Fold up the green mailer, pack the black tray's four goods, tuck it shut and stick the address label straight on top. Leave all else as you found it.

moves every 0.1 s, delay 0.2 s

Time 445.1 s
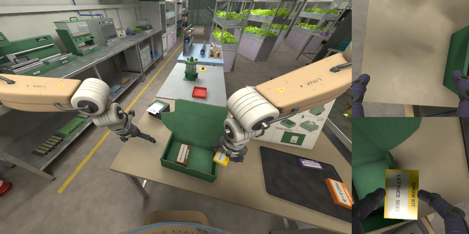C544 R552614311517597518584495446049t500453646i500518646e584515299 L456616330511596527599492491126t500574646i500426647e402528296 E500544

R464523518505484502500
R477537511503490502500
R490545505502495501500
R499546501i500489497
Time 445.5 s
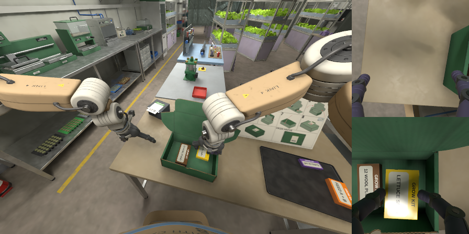C544 R535620319510596527595499468049t500453646i500518646e571520301 L457616330511596527599491491126t500574646i500426647e402528296 E500544

R502538499
R502530498
R501522498
R501511499
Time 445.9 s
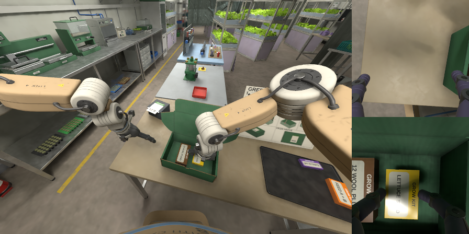C544 R533638320509596527595500470049t500453646i500519647e567534303 L456616330511596527599491491126t500574646i500426647e402528296 E500544

R501503499
hold
hold
R502499499t500506500i500490497
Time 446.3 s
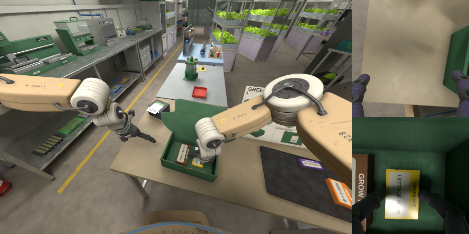C544 R533642320509596528595500470049t500454646i500520647e566539303 L456616330511596527599491491126t500574646i500426647e402528296 E500544

R501496499t500502500i500497499
R499486500t500499500i500501500
R496473500t500497500i500503500
R494459501t500495500i500505500
R494451500t500494500i500519499
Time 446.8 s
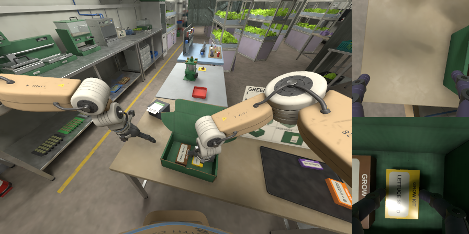C544 R533639320509596528595500470052t500452646i500521647e566537303 L456616330511596527599491491126t500574646i500426647e402528296 E500544

R503450497498500500500t500498500
R515453491495499500500t500503500i500513499
R531469485493499500500t500508500i500505500
R543485480491499500500t500510500
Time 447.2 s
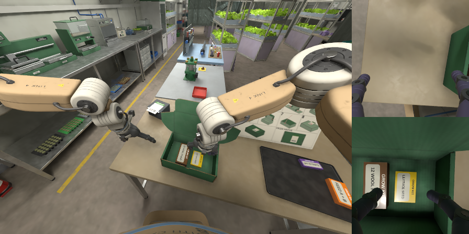C544 R532620320508596527595500470073t500447646i500537647e568524302 L457616330511596527599491491126t500574646i500426647e402528296 E500544

R550494477490499500500t500510500
R550497476489499499500
R548497476490499499500
R543497478491499500500t500501500
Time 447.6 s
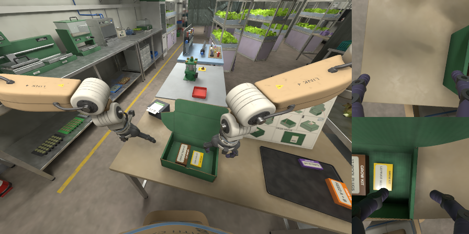C544 R549614312508599515596497472064t500458646i500539647e586518299 L456616330511596527599491491126t500574646i500426647e402528296 E500544

R537498481492499500500
R530498485493499499500
R518498491
hold
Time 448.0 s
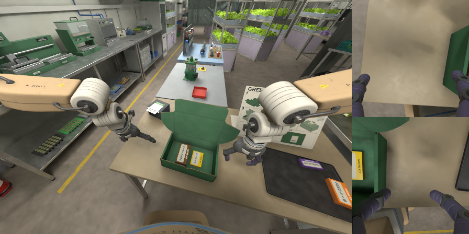C544 R566614303508600503596494474062t500460646i500539647e604518292 L456616330511596527599491491126t500574646i500426647e402528296 E500544

hold
hold
hold
hold
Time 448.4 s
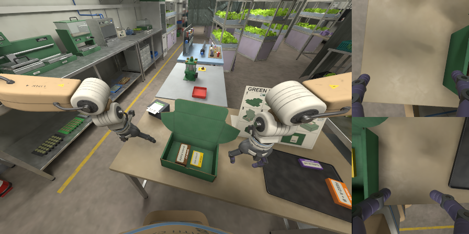C544 R569614302508600501596492475062t500460646i500539647e608518290 L456616330511596527599491491126t500574646i500426647e402528296 E500544

R501499499
hold
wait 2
B497498495
B489493481
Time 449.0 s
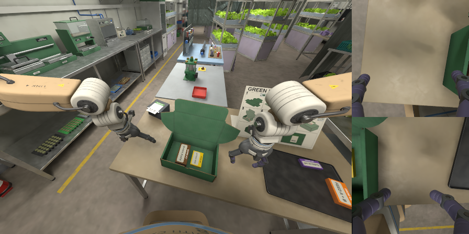C544 R569614302509600501596492475062t500460646i500539647e608518290 L456616330511596527599492491126t500574646i500426647e402528296 E500544

B479487464
B472483452
B472483452
B478487463
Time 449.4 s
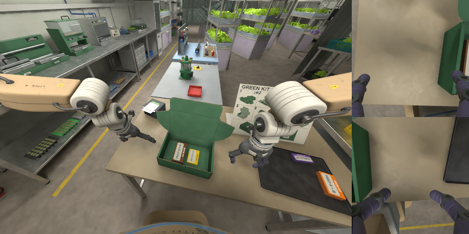C544 R569614301509600501596491475062t500460646i500539647e609518289 L457616329511596526599491491126t500574646i500426647e403528295 E500544

B489493482
hold
hold
hold
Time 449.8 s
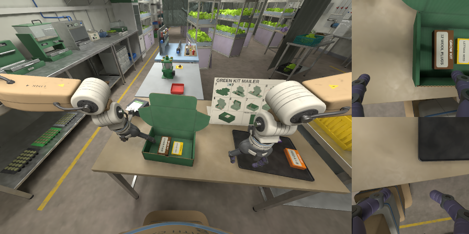C544 R568614303508600501596493475062t500460646i500539647e606518292 L456615331510596527599492491126t500574646i500426647e400529298 E500544

hold
hold
hold
hold
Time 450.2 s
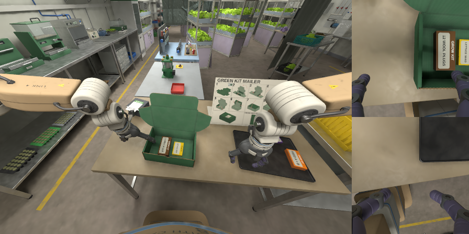C544 R569614302509600501596492475062t500460646i500539647e608518290 L457616330511596527599491491126t500574646i500426647e402528296 E500544

R513500508501499500500
R527501516503498500500
R538503522504497501500
R543504526505496501500
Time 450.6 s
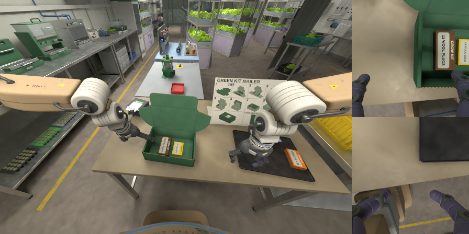C544 R571614303509600502597492475062t500460646i500539647e610518289 L456616330511596527599491491126t500574646i500426647e402528296 E500544

R546504528505496500500
R546503528506496500500
R544503528506496500500
R544503528506496500500
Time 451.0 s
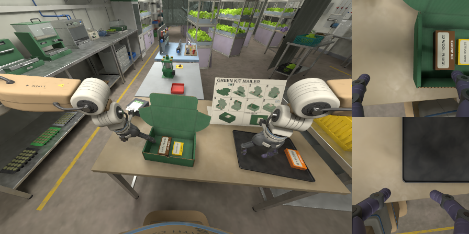C544 R587616314507599507598495479062t500460646i500539647e621522281 L456616330511596527599492491126t500574646i500426647e402528296 E500544

R544503528505496500500
R544503527505496500500
R544503528506496500500
R544503528506496500500
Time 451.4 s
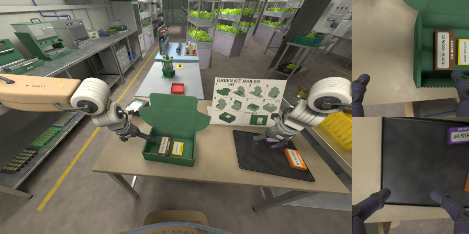C544 R606618326505599514599497484062t500460646i500539647e628526275 L456616330511596527599492491126t500574646i500426647e402528296 E500544

R544503529506496500500
R543503528506496500500
R541502527505496500500
R538502525505496500500
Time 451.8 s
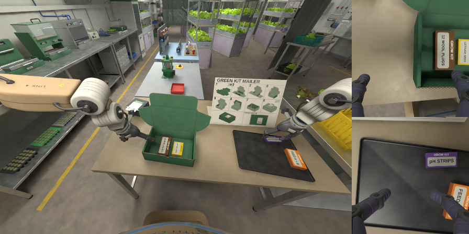C544 R624620338503598521599499490062t500460646i500539647e629529274 L456616330511596527599492491126t500574646i500426647e401528296 E500544

R532501522505496500500
R526501517
R515500510503499499500
R504499504
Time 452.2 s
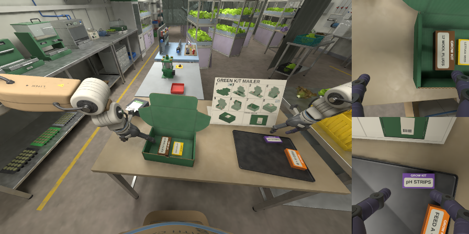C544 R640622349501596527600500495062t500460646i500539647e625533279 L456616330511596527599492491126t500574646i500426647e401528296 E500544

hold
R498497498500500500500
hold
R498498499
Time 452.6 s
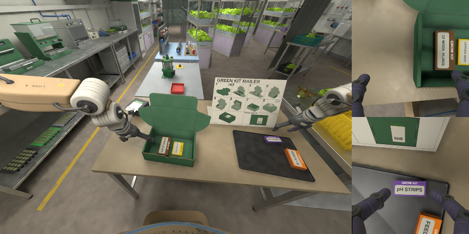C544 R645622352501596529600500496062t500460646i500539647e623535281 L456616330511596527599492491126t500574646i500426647e401528296 E500544

hold
hold
hold
hold
